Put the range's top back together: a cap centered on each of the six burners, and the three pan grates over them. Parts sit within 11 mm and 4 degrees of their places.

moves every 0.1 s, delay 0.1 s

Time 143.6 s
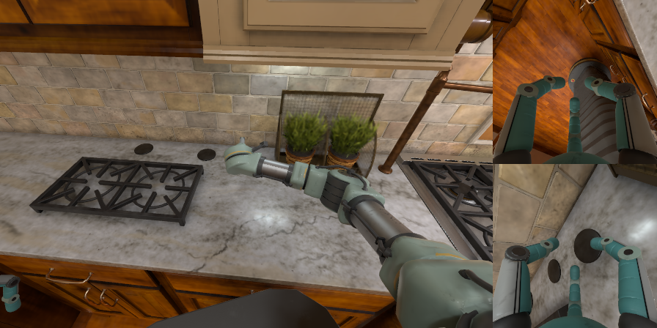C541 R496626410503558582498582442056t500464647i531518647m469518647e557589329 L390609272500600500528500596036t500526647i522487646m478487646e356549210 E486541

R502499499
hold
hold
R501502512
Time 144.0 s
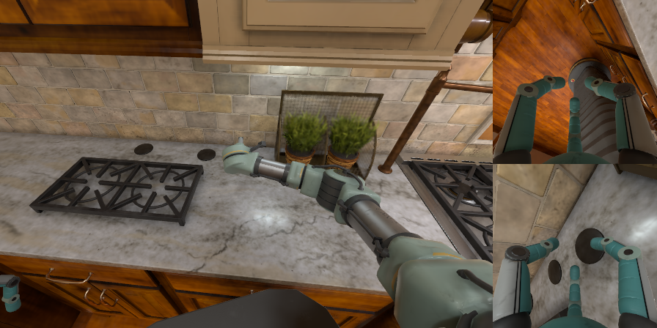C541 R496626411503558582498582442056t500464647i531518647m469518647e556589329 L390609272500600501528500596036t500526647i522487646m478487646e356549210 E486541

R501505525
R501508538
R501510543
R502512542
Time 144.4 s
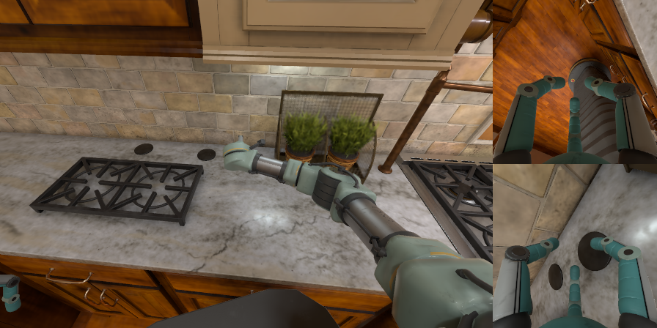C541 R495629419503558582498582442056t500464647i531518647m469518647e550586331 L390609272500600500528500596036t500526647i522487646m478487646e356549210 E486541

R502514537
R502518524
R502519510
R502515491
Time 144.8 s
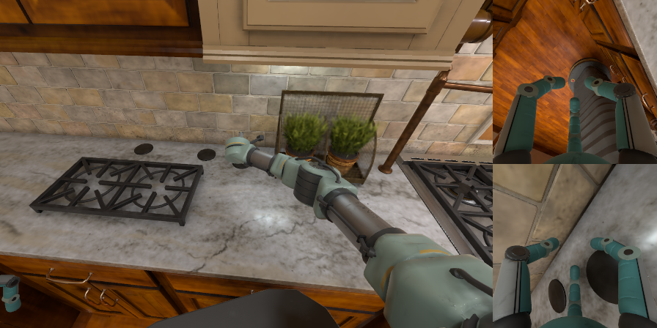C541 R496634431503558582498582442056t500464647i531518647m469518647e539585330 L390609272500600500528500596036t500526647i522487646m478487646e356549210 E486541

R502508474
R501502461
R501501453m500502500
R500500450
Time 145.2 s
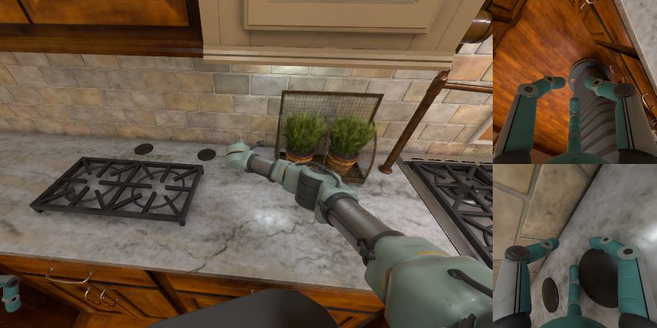C541 R495637424503557582498582443055t500464647i532516647m469516647e548590329 L390609272500600500528500596036t500526647i522487646m478487646e356549210 E486541

R500500449i499503500m500503500e526517492
R500500449i499504500m500504500e523516491
R500500449
R500500449m500504500
